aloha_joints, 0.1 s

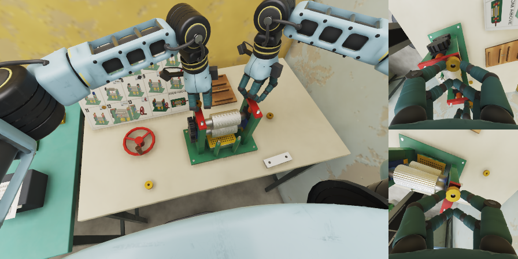R joints 87 62 -87 108 -87 99 -63, 424 -278 228, -16 -5 -99, 33 -94 0, 22, tips 19 -19 130, 19 19 131, -19 6 127, -19 -6 127. L joints 84 -1 -84 76 -92 86 57, 435 -119 228, -6 -16 -99, 95 -32 -1, 20, tips 19 18 130, 19 -19 131, -19 -6 126, -19 6 126. Torso joints 766. Base. Camera 119 -18 649, 48 -11 -87, -23 -97 0
[1.466, -0.009, -1.470, 1.324, -1.603, 1.499, 1.001, 0.18, 0.019, 0.018, 0.130, 0.019, -0.019, 0.131, -0.019, -0.006, 0.126, -0.019, 0.006, 0.126, 1.514, 1.074, -1.525, 1.880, -1.520, 1.727, -1.098, 0.19, 0.019, -0.019, 0.130, 0.019, 0.019, 0.131, -0.019, 0.006, 0.127, -0.019, -0.006, 0.127, 0.766, 0.000, 0.000, 0.000]

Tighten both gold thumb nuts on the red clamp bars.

[1.471, -0.057, -1.469, 1.229, -1.532, 1.591, 0.281, 0.05, 0.019, 0.003, 0.124, 0.019, 0.004, 0.121, -0.019, 0.002, 0.122, -0.019, -0.002, 0.122, 1.486, 1.108, -1.495, 1.875, -1.453, 1.656, -0.455, 0.06, 0.019, -0.006, 0.126, 0.019, -0.004, 0.121, -0.019, -0.003, 0.123, -0.019, 0.002, 0.123, 0.767, 0.000, 0.000, 0.000]
